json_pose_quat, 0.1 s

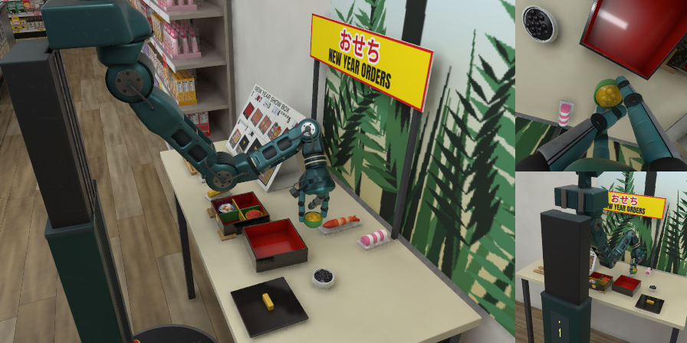R 518 -124 108, 1 -1 -100, 5 100 -1, 57, tips 0 35 135, 31 18 164, -34 20 164. Base. Camera 88 -1014 810, 25 83 -49, 96 -29 -2
{"arm": {"position": [0.518, -0.124, 0.108], "rotation": [0.004, 0.026, 1.000, -0.004], "gripper": 0.057, "thumb": [0.000, 0.035, 0.135], "index": [0.031, 0.018, 0.164], "middle": [-0.034, 0.020, 0.164]}, "base": [0.000, 0.000, 0.000]}

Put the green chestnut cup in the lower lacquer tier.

{"arm": {"position": [0.475, -0.082, 0.122], "rotation": [0.001, -0.104, 0.995, -0.003], "gripper": 0.043, "thumb": [0.000, 0.035, 0.136], "index": [-0.013, -0.007, 0.148], "middle": [0.014, -0.008, 0.147]}}
